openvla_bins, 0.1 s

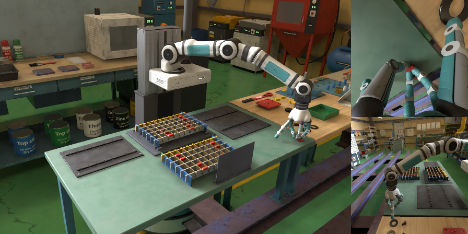R 608 96 1511, 0 93 36, 46 32 -83, 9, tips 0 -12 147, 105 -34 136, 7 11 146, -7 11 147, -104 -34 137. Base. Camera 703, 3 -91 -41

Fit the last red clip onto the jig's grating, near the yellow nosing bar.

129 124 127 128 128 128 0 128 128 128 127 128 129 128 128 128 128 128 128 127 128 128 128 128 128
